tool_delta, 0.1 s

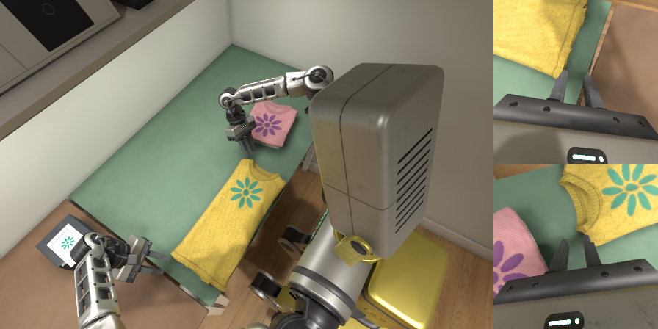R -4 778 521, 32 83 -46, -63 -18 -76, 26. L -266 780 123, 60 80 -5, -39 24 -89, 29. Base. Camera 1595, -2 86 51, 100 2 0

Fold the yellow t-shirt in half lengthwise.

R513500483502493498504 L510498481497493502500 B500500500
